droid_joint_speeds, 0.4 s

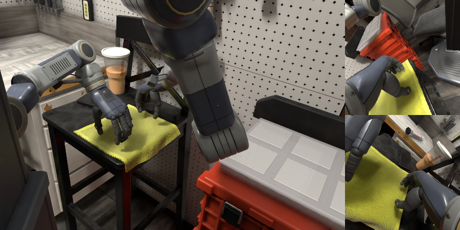R joints 65 28 -68 84 52 -67 -46, 489 -226 784, 0 0 -100, 71 71 0, 48, tips 15 18 124, 21 80 126, 4 82 125, -12 83 122, -28 84 109. L joints -51 33 31 63 19 -101 -102, 360 -106 782, 0 0 -100, 64 77 0, 56, tips 15 -11 124, 21 -82 125, 4 -82 125, -13 -83 121, -28 -85 109. Torso joints 599. Camera -291 -172 1249, 84 -15 -52, -13 -99 7

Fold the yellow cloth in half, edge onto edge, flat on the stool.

[0.01, -0.08, -0.03, -0.14, 0.00, 0.11, -0.17, 0.43, 0.000, 0.000, 0.000, 0.000, 0.000, 0.000, 0.000, 0.000, 0.000, 0.000, 0.000, 0.000, 0.000, 0.000, 0.000, -0.04, -0.03, 0.10, -0.12, -0.05, 0.16, -0.07, 0.42, 0.000, 0.000, 0.000, 0.000, 0.000, 0.000, 0.000, 0.000, 0.000, 0.000, 0.000, 0.000, 0.000, 0.000, 0.000, 0.000]
